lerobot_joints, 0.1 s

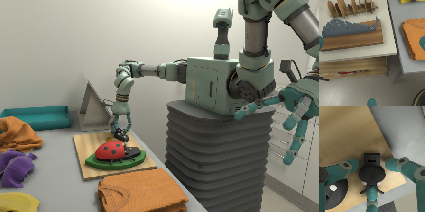R joints 88 63 -97 134 -137 104 14, 377 -293 31, 11 -7 -99, -90 -43 -6, 46, tips 0 -31 147, 27 16 147, -27 16 147. L joints 150 13 94 135 -63 -97 -10, 309 498 269, 79 -2 -62, 18 -95 26, 142, tips 0 82 147, 71 -41 147, -71 -41 147. Torso joints 288. Base. Camera 761 832 444, -46 -85 -24, -88 47 3
{"right_j1.pos": 87.5, "right_j2.pos": 62.8, "right_j3.pos": -97.3, "right_j4.pos": 133.9, "right_j5.pos": -137.2, "right_j6.pos": 103.8, "right_j7.pos": 14.3, "right_grip.pos": 32, "right_thumb_x.pos": 0.0, "right_thumb_y.pos": -30.7, "right_thumb_z.pos": 146.9, "right_index_x.pos": 27.0, "right_index_y.pos": 15.7, "right_index_z.pos": 146.8, "right_middle_x.pos": -26.8, "right_middle_y.pos": 15.7, "right_middle_z.pos": 146.7, "left_j1.pos": 150.3, "left_j2.pos": 13.4, "left_j3.pos": 94.2, "left_j4.pos": 134.6, "left_j5.pos": -63.0, "left_j6.pos": -96.9, "left_j7.pos": -9.7, "left_grip.pos": 100, "left_thumb_x.pos": 0.0, "left_thumb_y.pos": 82.0, "left_thumb_z.pos": 146.6, "left_index_x.pos": 71.1, "left_index_y.pos": -41.0, "left_index_z.pos": 146.5, "left_middle_x.pos": -71.1, "left_middle_y.pos": -41.0, "left_middle_z.pos": 146.5, "t1.pos": 287.7, "forward.pos": 0.0, "left.pos": 0.0, "turn_left.pos": 0.0}

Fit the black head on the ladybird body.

{"right_j1.pos": 87.6, "right_j2.pos": 62.8, "right_j3.pos": -97.3, "right_j4.pos": 133.9, "right_j5.pos": -137.2, "right_j6.pos": 103.9, "right_j7.pos": 14.3, "right_grip.pos": 25, "right_thumb_x.pos": 0.0, "right_thumb_y.pos": -24.7, "right_thumb_z.pos": 146.9, "right_index_x.pos": 22.0, "right_index_y.pos": 12.7, "right_index_z.pos": 146.8, "right_middle_x.pos": -22.8, "right_middle_y.pos": 12.7, "right_middle_z.pos": 146.7, "left_j1.pos": 150.3, "left_j2.pos": 13.4, "left_j3.pos": 94.2, "left_j4.pos": 134.6, "left_j5.pos": -63.0, "left_j6.pos": -96.9, "left_j7.pos": -9.7, "left_grip.pos": 100, "left_thumb_x.pos": 0.0, "left_thumb_y.pos": 82.0, "left_thumb_z.pos": 146.6, "left_index_x.pos": 71.1, "left_index_y.pos": -41.0, "left_index_z.pos": 146.5, "left_middle_x.pos": -71.1, "left_middle_y.pos": -41.0, "left_middle_z.pos": 146.5, "t1.pos": 287.7, "forward.pos": 0.0, "left.pos": -0.1, "turn_left.pos": 0.0}
